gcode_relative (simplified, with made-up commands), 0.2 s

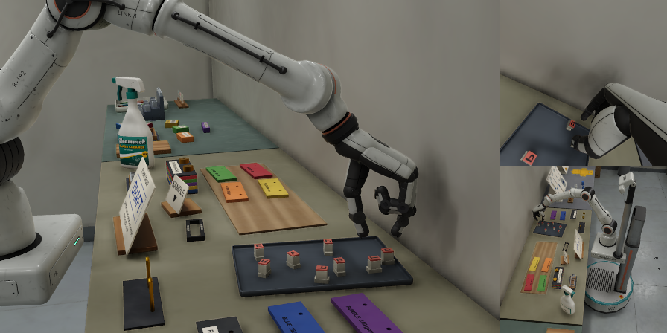R 791 -83 82, -2 -1 -100, 100 -4 -2, 22, tips 21 36 177, 22 97 178, 9 62 105, -14 57 94, -30 56 85. Base. Camera 519 -1075 464, 4 97 -25, 100 -5 -3

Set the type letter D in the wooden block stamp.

G91 G1 X13.4 Y7.4 Z-13.4 A-0.3 B0.0 C5.0 S22.3
